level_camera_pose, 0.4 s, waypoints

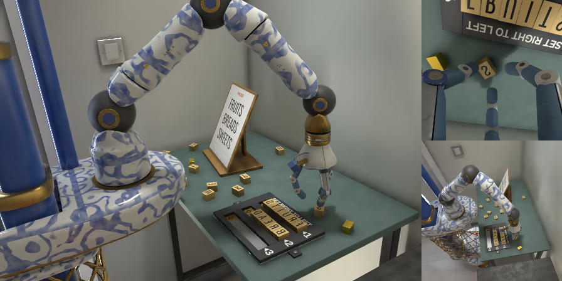R 235 466 751, 0 100 0, -15 0 99, 43, tips 0 -30 147, 25 15 146, -26 15 146. Base. Camera 523, -3 36 93, 100 8 0
R559617438500600500485500599043t500500500i500500500m500500500 B500500500

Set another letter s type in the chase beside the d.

R558619438500600500485500599044
